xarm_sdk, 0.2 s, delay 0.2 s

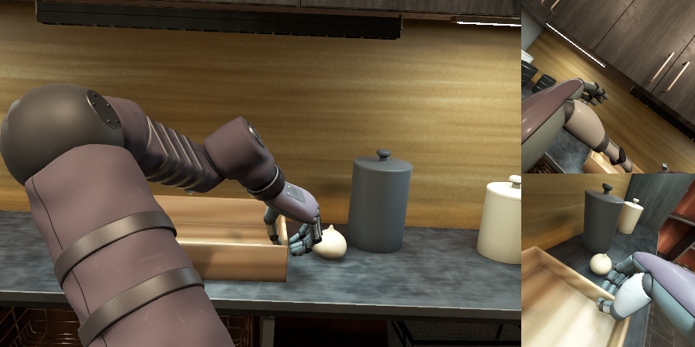R 675 -237 56, 35 5 -94, 18 -98 1, 13, tips 16 29 140, 21 58 140, 4 56 140, -12 53 135, -27 57 121. L 380 220 311, 75 -66 -4, -63 -70 -34, 114, tips 15 24 137, 21 -109 141, 4 -109 141, -13 -110 136, -28 -111 118. Camera -189 -162 433, 96 -3 -28, -1 -100 4
right.set_servo_cartesian([675.1, -236.6, 55.7, 179.5, -20.7, 10.4])
right.set_gripper_position(100)
right.move_thumb(16.0, 28.8, 139.8)
right.move_index(20.9, 58.4, 140.0)
right.move_middle(3.5, 56.0, 139.9)
right.move_ring(-12.3, 52.9, 135.1)
right.move_little(-27.3, 56.6, 120.8)
left.set_servo_cartesian([380.3, 219.5, 311.3, -95.9, -69.9, -125.4])
left.set_gripper_position(850)
left.move_thumb(15.1, 24.4, 137.4)
left.move_index(21.1, -109.3, 140.6)
left.move_middle(4.0, -109.3, 140.5)
left.move_ring(-12.6, -110.0, 135.9)
left.move_little(-28.0, -111.1, 118.1)

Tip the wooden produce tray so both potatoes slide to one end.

right.set_servo_cartesian([655.7, -244.4, 122.1, 179.4, -20.7, 10.5])
right.set_gripper_position(409)
right.move_thumb(14.7, 6.8, 139.7)
right.move_index(21.0, 76.4, 140.5)
right.move_middle(3.5, 76.1, 140.3)
right.move_ring(-12.4, 77.4, 136.4)
right.move_little(-27.3, 79.3, 121.1)
left.set_servo_cartesian([380.2, 220.1, 311.3, -95.8, -69.8, -125.5])
